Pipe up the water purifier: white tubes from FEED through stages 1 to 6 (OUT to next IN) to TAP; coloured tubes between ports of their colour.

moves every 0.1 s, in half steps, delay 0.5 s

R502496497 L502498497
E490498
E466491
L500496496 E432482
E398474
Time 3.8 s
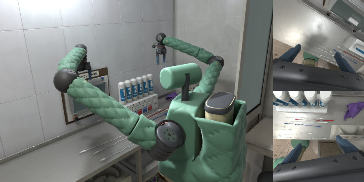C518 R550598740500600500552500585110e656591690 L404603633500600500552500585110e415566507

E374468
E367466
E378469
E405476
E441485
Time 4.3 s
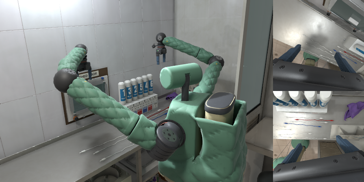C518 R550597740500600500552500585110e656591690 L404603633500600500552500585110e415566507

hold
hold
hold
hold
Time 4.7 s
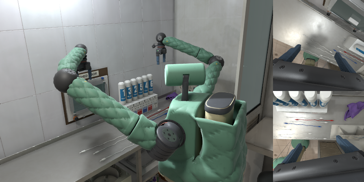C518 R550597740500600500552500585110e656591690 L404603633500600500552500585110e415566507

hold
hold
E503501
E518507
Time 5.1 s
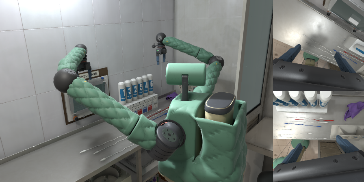C518 R550597740500600500552500585110e656591690 L404603633500600500552500585110e415566507

E545517
E579530
E611542
E636551
E650557
E652558
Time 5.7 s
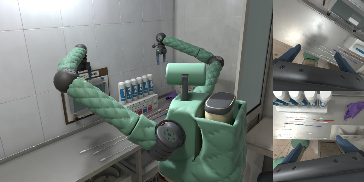C518 R550597740500600500552500585110e656591690 L404603633500600500552500585110e415566507

E642554
E621546
E589534
E553520
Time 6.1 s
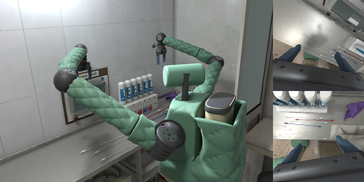C518 R550597740500600500552500585110e656591690 L404603633500600500552500585110e415566507

hold
hold
hold
hold
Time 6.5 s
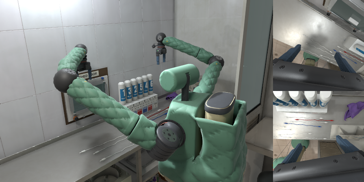C518 R550597740500600500552500585110e656591690 L404603633500600500552500585110e415566507

hold
hold
hold
R501492494 L500494497
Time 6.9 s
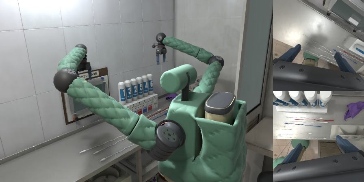C518 R550597740500600500552500585110e656591690 L404603633500600500552500585110e415566507

R501486494e490482503 L500486497e499496518
R502478496e491474505 L502478496e499486518
R502470496e491468505 L502470496e499478518
R502464496e490462503 L502466496e499476518
R502456496e490454503 L502456496e499468518
R502450496e490446503 L502450496e499462518
R502444496e488442502 L501446494e502458519
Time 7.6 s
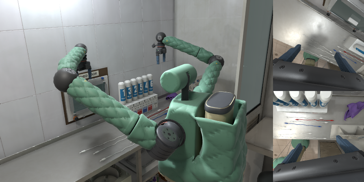C518 R550595740500600500552500585110e656588690 L404600633500600500552500585110e415564507

R502442496e487440500 L499444496e503460520
R502444496e487442500 L500444497e502462522
R501452494e490448503 L502452496e501464520
R500454497e490450503 L502456496e501464520
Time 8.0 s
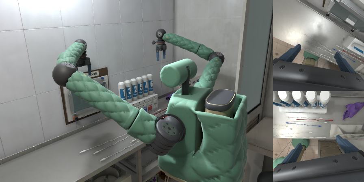C518 R550587740500600500552500585110e656581690 L404592633500600500552500585110e415556507

R500454497e490450503 L500454497e501464520
R502452496e490448503 L500452497e501464520
R501450494e490448503 L502452496e501464520
R501454494e490452503 L501456494e499466518
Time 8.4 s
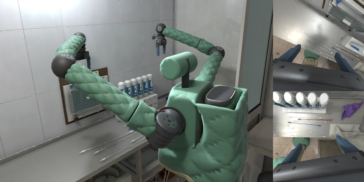C518 R550576740500600500552500585110e656570689 L404581633500600500552500585110e416546507

R502454496e490452503 L502456496e501464520
R502454496e490450503 L502454496e501466520
R502452496e490448503 L502452496e501464520
R502454496e490450503 L501454494e501464520
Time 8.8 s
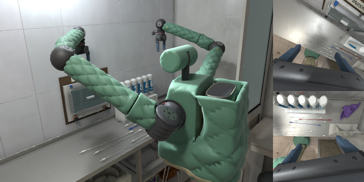C518 R550567740500600500552500585110e656561689 L404572633500600500552500585110e416537507

R502456496e490452503 L501456494e501466520
R502454496e490450503 L500456497e499466521
R501452494e490448503 L500454497e500464523
R501452494e490448503 L502452496e501462520
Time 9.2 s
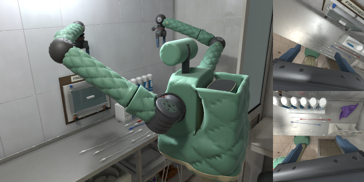C518 R550558740500600500552500585110e655552689 L404563633500600500552500585110e416528507

R502456496e490450503 L502454496e501464520
R502454496e490450503 L502454496e499466521
R502448496e487446503 L502450496e500462523
R501448494e487446503 L501450494e502462522
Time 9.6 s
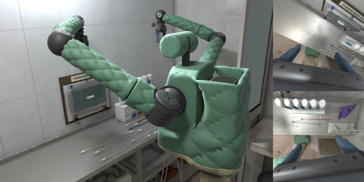C518 R550549740500600500552500585110e656543689 L404555633500600500552500585110e416519507

R502452493e490448503 L501454494e502464522
R503456495e490450503 L502456496e500466523
R502454496e490448503 L502454496e500466523
R502452496e488446504 L500452497e500464523
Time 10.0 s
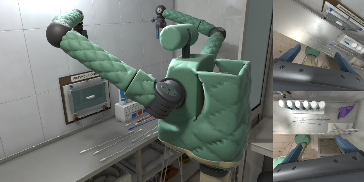C518 R550540740500600500552500585110e656534689 L404545633500600500552500585110e416510507

R502452496e488446504 L501454494e500464523
R502452496e487446503 L501452494e502464522
R501454494e487450503 L501456494e502466522
R502458493e488452504 L502458496e500468523
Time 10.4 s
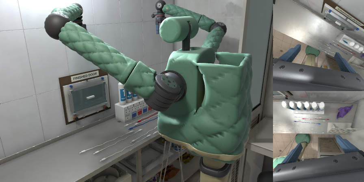C518 R550531740500600500552500585110e656525689 L404536633500600500552500585110e416501507

R502454496e488450504 L502456496e500466523
R502452496e488446504 L502452496e500464523
R501454494e488448504 L502454496e500464523
R502460493e489452506 L501460494e499466521
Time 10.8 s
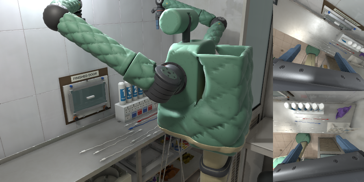C518 R550522740500600500552500585110e656516689 L404527633500600500552500585110e416492507

R502466496e489458506 L501468494e499470521
R502474496e488464504 L501474494e499480521
R502482496e488474504 L502480496e500490523
R502488496
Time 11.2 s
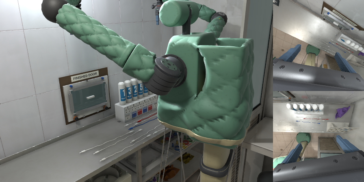C518 R550513740500600500552500585110e656507689 L404518633500600500552500585110e416483507

R502492496
hold
hold
R502494493
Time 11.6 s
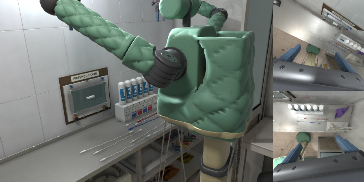C518 R550509740500600500552500585110e656502690 L404514633500600500552500586110e415477506

hold
R503496495
R503502498500502500500
R506510501500506500500
R508518504502508499500
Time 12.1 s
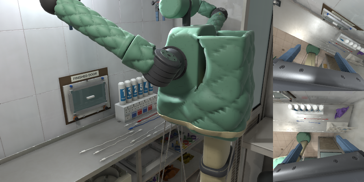C518 R550508740500600500552500585110e656502690 L404513633500600500552500585110e415477506

R511528507500512497500e495502504
R513536507500514497500e497500502
R515544509500518497500e498508504
R516554510499520496500e498516507
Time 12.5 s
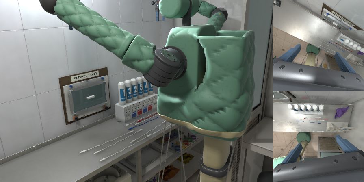C518 R550509740500600500553500585110e656503690 L404513633500600500552500585110e415477506

R517564512501522494500e499520508
R517570512501524494500e499520508
R514578512501526494500
R515588509501526494500
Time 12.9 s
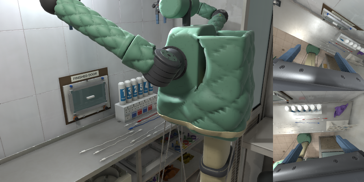C518 R552516743502600500560499580110e658507690 L404513633500600500552500585110e415477506

R513592507502526493500
R510600503502528493500e495546517
R504604499501530492500e487554523
R499612496503530490500e486570527
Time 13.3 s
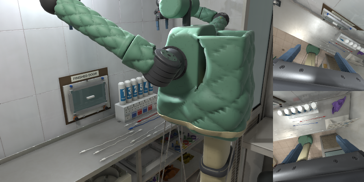C518 R555531747505600499573497569110e661513691 L404513633500600500552500585110e415477506

R495614491504528492500e478576530
R488614484505526493500e478584530
R483618478507528492500e472586532
R479614473507526492500e469586532
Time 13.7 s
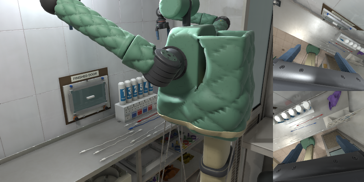C518 R556551749510600498584493553110e663520692 L404513633500600500552500585110e415477506

R474612467507524492500e464580532
R468610464507522492500e459578532
R465610456509522493500e458574531
R463600453511520494500
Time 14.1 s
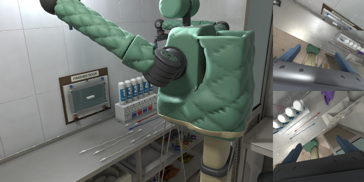C518 R555576747515599498593486534110e661531695 L404513633500600500552500585110e415477506

R462596449511518494500
R460592447510516497500e452564526
R459586446512516498500e450554524 Le500504523
R461576444512514498500e448546524
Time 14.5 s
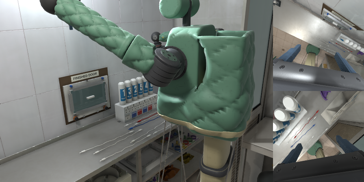C518 R549601741521598499596479516110e656543700 L404513633500600500552500585110e415477506

R457578437514514499500e442548526
R453578432514514499500e437540527
R458570434514512499500e440534525
R464556442513510500500e441524522
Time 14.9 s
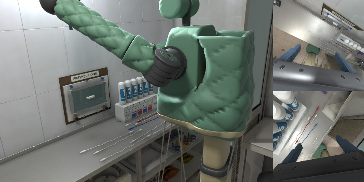C518 R540621731525597504597475502110e650552703 L404513633500600500552500585110e415476506

R473550447511508501500e450524517
R476540450511506501500e450516517
R480536452511506501500e451514516
R482530458510506503500e453508515
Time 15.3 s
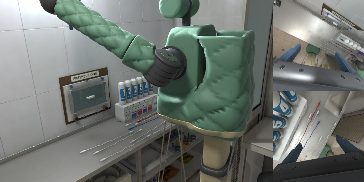C518 R532637720527596510596474491110e640559707 L404513633500600500552500585110e415476506

R484528461508506504500e459510512
R487522464508504504500e460506511
R488518469507504502500e462510510
R492514473507502502500e466504509
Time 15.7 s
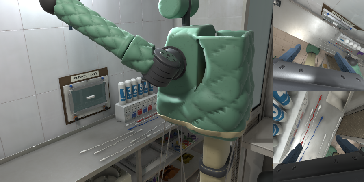C518 R526647710527595517596475483110e632561710 L404513633500600500552500585110e416476506

R495512478506502501500e471504508
R495506481504502502500e472502507
R496504485
hold
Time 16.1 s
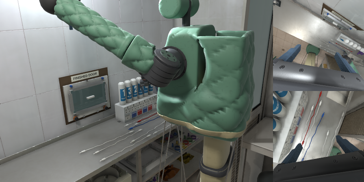C518 R522653703526594522595479478110e626562712 L404513633500600500552500585110e416476506

R502498496
hold
hold
hold
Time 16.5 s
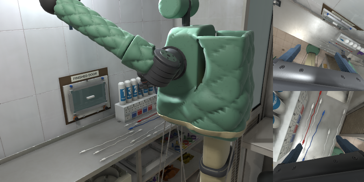C518 R521656699525594524595480476110e623562713 L404513633500600500552500585110e416476506

hold
R499496496
R501494494
R502494493
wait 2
R500496497503500500460 L502498496500500500460
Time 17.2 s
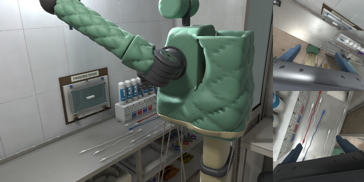C518 R521656699525594524595480476110e623562713 L404513633500600500552500585110e416476506

R498498497503500500460 L503510495501496502460
R496502495501502502460 L508526491501492502460
R493506495 L513552487502484503460
R488510494501504502460 L518576483504478505460
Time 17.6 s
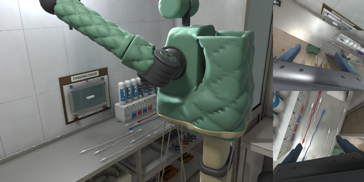C518 R521656698525594524595480476110e623562713 L404513633500600500552500585110e416476506

R485514494502504503460 L523596481504472505476e483522495
R484516492504504505474 L527606479503470507500e488520497
R485516491 L528606478503468507500e488520502
R488516492504504502500 L530604476503468507500e488524507
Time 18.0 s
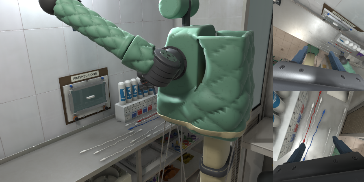C518 R520657698525594525595481475070e622562713 L405519632499600500547500588047e414478504

R487514490504504502500 L531606475502468506500e489522512
R487514487502504503500 L530604473501470507500e491522517
R486516486504504505500 L532608472501470507500e491522520
R489516486504504505500 L532606472501470507500e492522525
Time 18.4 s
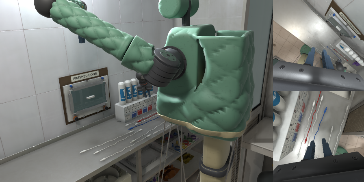C518 R517661697524594526595484472023e618564714 L410541629494600502527500596023e412480500

R490514485502504503500 L530602471501470507500e492522529
R489514483504504502500 L532604467501470507500e493524533
R489514483504504502500 L532604467501470507500e494526541
R490516485502504503500 L533606468498468507500e495530548
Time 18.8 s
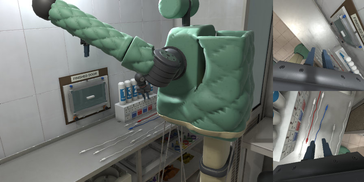C518 R514664695523593528594486469023e614567714 L416564624488599500505500600023e410483499

R490516485502504503500 L530602471498470507500e496532552
R490516485504504502500 L532606469498470507500e497536557
R490514485504504502500 L532606467498470507500e495540558
R490514485502504503500 L532602469498470507500e496544562
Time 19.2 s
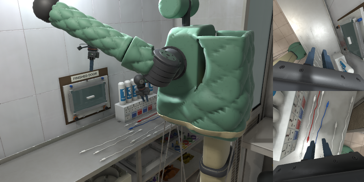C518 R512668692522593529593489466023e610569715 L423586618483598497483500599023e409485503

R489516483504504505500 L533606468498468507500e496550565
R489516483 L532602469498470507500e498558568
R490516485504502502500 L533606468495470507500e492568560
R489514486504504502500 L533606468495470507500e477600544
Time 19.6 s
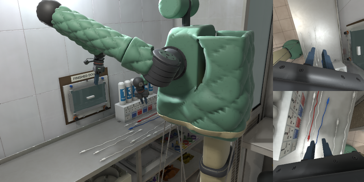C518 R509672690521593531592491463023e607571715 L429608613479597491462500593023e409490512

R489514486504504502500 L532604469497468505500e477610542
R486514486504504502500 L532606469497468505500e484606544
R487516487504504502500 L532604472495470507500e483622537
R487516490502504503500 L533604474494470505500e485626530
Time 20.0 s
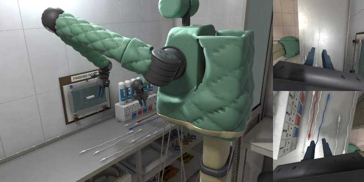C518 R507676687520593532592494461023e603574715 L435631607477596484443500582023e408500524

R485514491504504505500 L533608474494468505500
R487514493505504503500 L531606475495470504500
R488514494e477512500 L528598478495472504500e496624511
R489512493503502500500 L525586480495474504500e497620502
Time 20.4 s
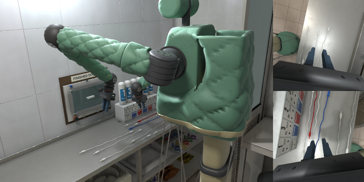C518 R504680685520592534591496458023e598577715 L442653602477594475426500567023e404521530

R489508493 L519566482497480502500e502586506
R493504495501502502500 L513538490498488501500e506546511
L506516495
hold
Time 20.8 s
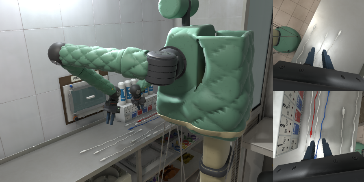C518 R501684684518592536590499456023e594580714 L448675597481592467413500549023e403543535

hold
hold
L500498497
hold
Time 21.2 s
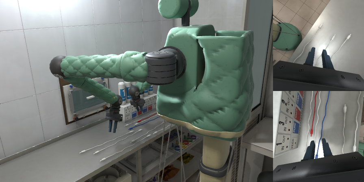C518 R500685684518591536589500454023e592581714 L451685595484591463408500540023e403555535

L502496496
L501496494
hold
hold
hold
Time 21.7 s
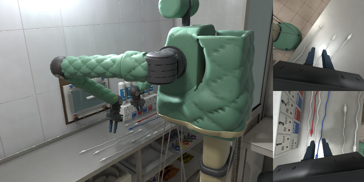C518 R500685684518591536589500454023e592581714 L451686595484591463408500540023e403555535

B501498498
B503492492
B506483483
B509474474
B512467467
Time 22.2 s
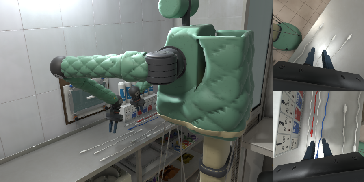C518 R500685684518591536589500454023e592581714 L451685595484591463409500540023e403555535

B514461461
L504496502 B515456456
B515453454
B516452452
